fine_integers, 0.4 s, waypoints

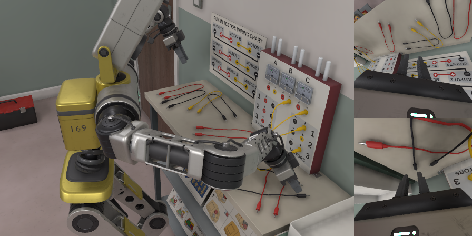R 566 -217 60, 57 -6 -82, 11 99 0, 23. L 312 387 244, 44 -15 -88, 31 95 0, 23. Base. Camera 111 -972 798, 10 85 -52, 99 -13 -1
56550,-21688,6005,1338,25284,-405,2345,31197,38722,24391,4219,26254,-1058,2282,0,0,0

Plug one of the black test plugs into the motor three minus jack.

58924,-21001,1356,1783,25267,-546,2346,31193,38715,24390,4219,26257,-1065,2282,13,5,2
